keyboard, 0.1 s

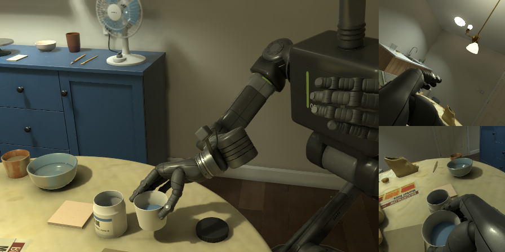R -83 498 697, -51 66 -56, -74 0 68, 67, tips 15 12 124, 21 98 127, 4 89 126, -12 90 122, -28 91 108. L 198 174 494, -79 11 60, 59 38 71, 96, tips 15 12 123, 21 -106 124, 4 -106 125, -13 -107 122, -28 -104 102. Camera 586, 0 41 91, 100 0 0

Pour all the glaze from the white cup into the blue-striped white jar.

R> a10 r19 w6 q2 x15
